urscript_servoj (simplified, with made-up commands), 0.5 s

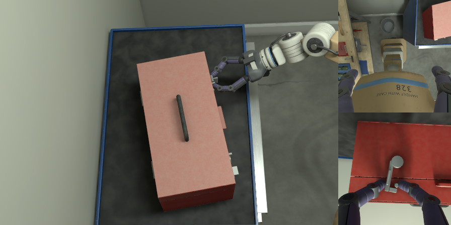R joints -43 49 46 88 -40 19 -47, 336 -604 138, 88 16 -44, -18 98 0, 21, tips 0 -24 146, 0 14 147. L joints 157 -16 -131 52 33 103 -7, 282 -32 553, 0 0 -100, 0 -100 0, 126, tips 0 75 146, 0 -74 147. Torso joints 709. Camera 371 10 1284, 8 -41 -91, -100 -1 -8
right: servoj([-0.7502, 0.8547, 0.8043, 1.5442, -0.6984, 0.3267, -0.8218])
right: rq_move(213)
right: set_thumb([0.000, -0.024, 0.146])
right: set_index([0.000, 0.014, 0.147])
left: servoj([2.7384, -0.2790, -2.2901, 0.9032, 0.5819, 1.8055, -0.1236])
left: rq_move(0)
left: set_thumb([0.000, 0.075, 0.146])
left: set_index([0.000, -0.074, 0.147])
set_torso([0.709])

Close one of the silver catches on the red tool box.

right: servoj([-0.7477, 0.8576, 0.8022, 1.5381, -0.6975, 0.3290, -0.8223])
right: rq_move(255)
right: set_thumb([0.000, -0.001, 0.137])
right: set_index([0.000, -0.023, 0.125])
left: servoj([2.7362, -0.2831, -2.2882, 0.8973, 0.5788, 1.8079, -0.1242])
